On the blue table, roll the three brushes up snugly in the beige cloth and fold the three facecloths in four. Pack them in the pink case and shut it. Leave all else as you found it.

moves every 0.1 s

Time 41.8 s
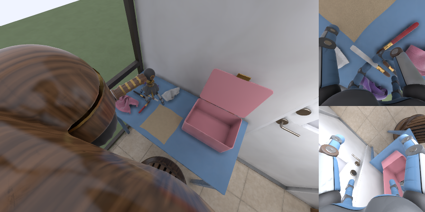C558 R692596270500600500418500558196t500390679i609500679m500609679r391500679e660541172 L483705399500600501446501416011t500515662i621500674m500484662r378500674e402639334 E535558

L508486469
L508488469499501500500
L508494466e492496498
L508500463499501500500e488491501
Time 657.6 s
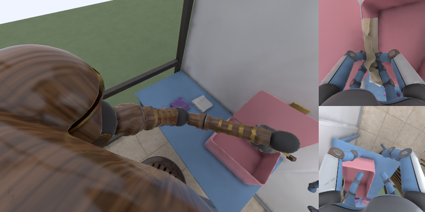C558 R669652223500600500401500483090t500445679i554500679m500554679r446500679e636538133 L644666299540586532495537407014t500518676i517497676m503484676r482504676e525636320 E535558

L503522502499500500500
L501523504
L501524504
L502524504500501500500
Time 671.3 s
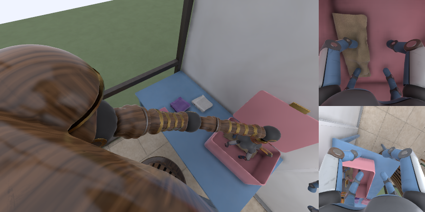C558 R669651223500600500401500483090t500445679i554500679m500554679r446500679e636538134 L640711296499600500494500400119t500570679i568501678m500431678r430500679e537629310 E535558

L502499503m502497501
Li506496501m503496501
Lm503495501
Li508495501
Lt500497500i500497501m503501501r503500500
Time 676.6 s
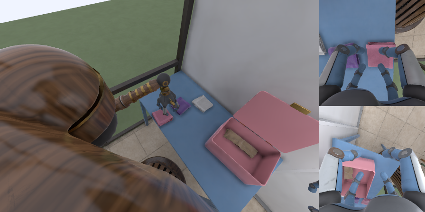C558 R670651223500600500401500483090t500445679i554500679m500554679r446500679e637538133 L515687360515598485470490405064t500541679i542500679m500458679r459500679e414647331 E535558

L460509521496502504500e467468519
L461509521496502504500e467463522
L473506514498502503500e478471517
L489501506e493488507
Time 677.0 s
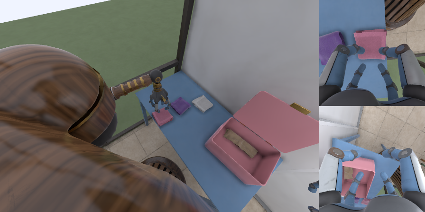C558 R670651223500600500401500483090t500445679i554500679m500554679r446500679e637538133 L502691368510598480468484407064t500541679i542500679m500458679r459500679e400633339 E535558

L499499500500500500500
hold
L499498500
hold
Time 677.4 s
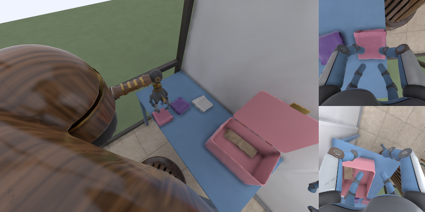C558 R670652223500600500401500483090t500445679i554500679m500554679r446500679e637538133 L502691368510598480468484406064t500541679i542500679m500458679r459500679e400633339 E535558

hold
L499499500
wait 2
L497515504
L494531508500499500500
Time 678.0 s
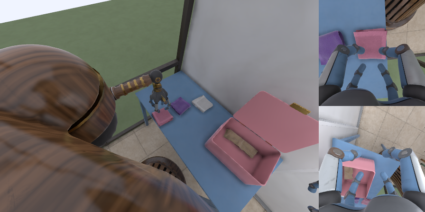C558 R670652223500600500401500483090t500445679i554500679m500554679r446500679e637538133 L502692368510598480468485406064t500541679i542500679m500458679r459500679e400634339 E535558

L493536509
L493534509500499500500
L496525505
L499515501
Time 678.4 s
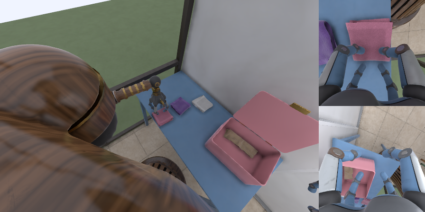C558 R670651223500600500401500483090t500445679i554500679m500554679r446500679e637538133 L500709372510597480470483406064t500541679i542500679m500458679r459500679e401637335 E535558

L500509499
L499509498
L499510499e501502499
L499509499e501502500
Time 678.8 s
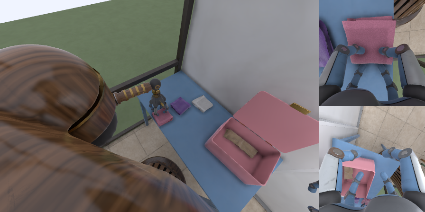C558 R670652223500600500401500483090t500445679i554500679m500554679r446500679e637538133 L500713372510597480470484406064t500541679i542500679m500458679r459500679e402638335 E535558

L499504500
L499501500
hold
Lr499499500
Lt500497500i497500500m500502501r502499500
Lt500495500i495500500m500504500r504499500
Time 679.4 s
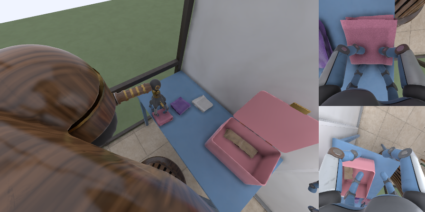C558 R670651223500600500401500483090t500445679i554500679m500554679r446500679e637538133 L500715372510598480470484406061t500540679i541500679m500460679r460500679e402638335 E535558

L499500499t500495500i495500500
Lt500495500i494500500m500504500r504500500
Lt500494500i494500500m500504501r504500501
Lt500494499i494500499m500504500r504500500
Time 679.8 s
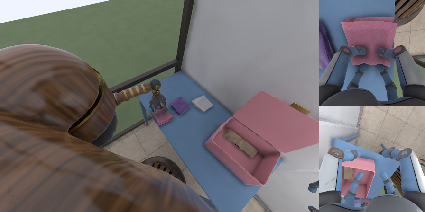C558 R670651223500600500401500483090t500445679i554500679m500554679r446500679e637538133 L500715372510597480470484406051t500534679i536500680m500464679r464500679e402638335 E535558

Lt500494499i493500499m500505500r505500500
Lt500494500m500506500r506500500
Li494500500
Lt500494500i494500500m500506500r506501500
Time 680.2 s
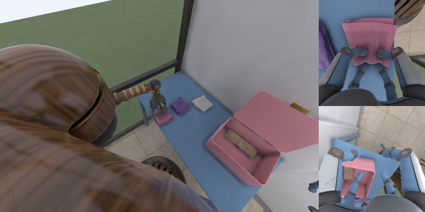C558 R670651223500600500401500483090t500445679i554500679m500554679r446500679e637538133 L500715372510597480470484406041t500530680i533500680m500470679r470499679e402638335 E535558

Lt500498499i493500499m500506499r506501499
Li498500499m500506500r506501500
Lm500506500r506500500
Lm500506499r506500499
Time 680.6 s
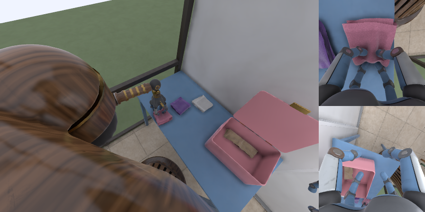C558 R670651223500600500401500483090t500445679i554500679m500554679r446500679e637538133 L500715372510597480470484406036t500530680i532500680m500474680r474500680e402638335 E535558

Lm500508499r508500499
Lr507500499
Lm501507499r507500499
Lm501507499r508500499
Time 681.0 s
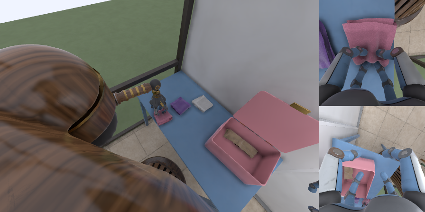C558 R670651223500600500401500483090t500445679i554500679m500554679r446500679e637538133 L500715372510597480470484406030t500530680i533501680m500480680r480499680e402638335 E535558

Lm501507499r508501499
Lm500508498r508501498
Lm500508498r509501498
Lm500508498r509501498
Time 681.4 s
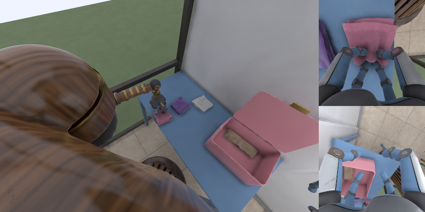C558 R670651223500600500401500483090t500445679i554500679m500554679r446500679e637538133 L500715372510597480470484406025t500530680i533501680m499485680r485500681e402638335 E535558

Lm501508499r507501498
Lm501508498r503500497
Lt500495498i492499497m500508496r510500495
Lt500490496i486499494m500513491r517500491
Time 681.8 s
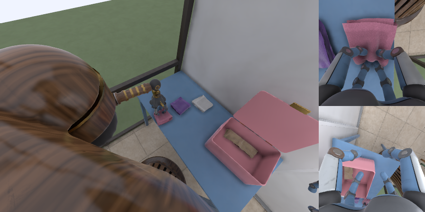C558 R670651223500600500401500483090t500445679i554500679m500554679r446500679e637538133 L500715372510597480470484406022t500531680i533501680m500489681r487500680e402638335 E535558

Lt500485493i479499490m500519487r523500487
hold
hold
hold
Lr520499488
L499499500
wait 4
L499499501
hold
L498499500
hold
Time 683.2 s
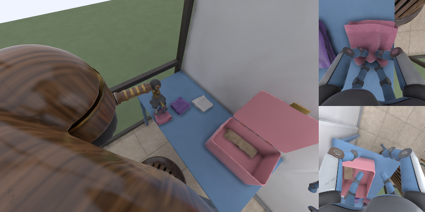C558 R670651223500600500401500483090t500445679i554500679m500554679r446500679e637538133 L500714372510597480470484406017t500527678i529501678m500491678r490501679e402638335 E535558

L499499500
hold
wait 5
L499496500
L499494500
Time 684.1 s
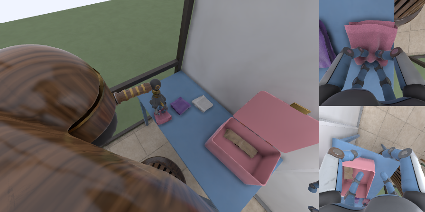C558 R670651223500600500401500483090t500445679i554500679m500554679r446500679e637538133 L500714372510597480470484406017t500527678i528501678m500491678r490501679e402638335 E535558

L499493500
L499493500
L499491499499500499500
L500489498497500498500
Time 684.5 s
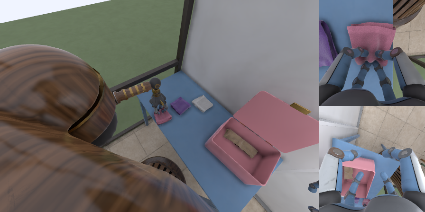C558 R670651223500600500401500483090t500445679i554500679m500554679r446500679e637538133 L500711372510597480470484406016t500527678i528501678m500491678r490501679e401637335 E535558

L501488498496500498500
L502487499495500497500
L502487498495500497500
L502487497495500497500
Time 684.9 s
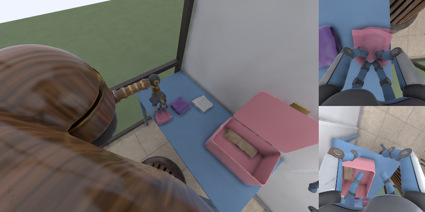C558 R670651223500600500401500483090t500445679i554500679m500554679r446500679e637538133 L501705371514595473469478407016t500527678i528502678m501491678r491501679e402637336 E535558

L502487498495500497500
L502487498494500497500
L502487498494500497500
L502488498495500497500
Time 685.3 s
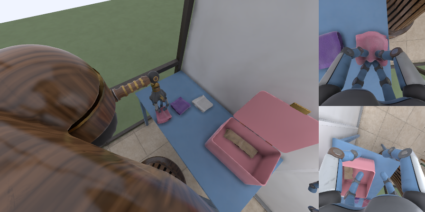C558 R670651223500600500401500483090t500445679i554500679m500554679r446500679e637538133 L503700370518592465468472409016t500527678i528502678m501491678r491501679e403637337 E535558

L501492499
hold
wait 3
L498499499
L499500499
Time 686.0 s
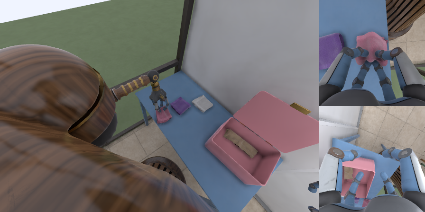C558 R670651223500600500401500483090t500445679i554500679m500554679r446500679e637538133 L503699369519591464468471410016t500527678i528502678m501491678r491501679e403637337 E535558

L499500499
L499499499
hold
hold
L502491498498500499500
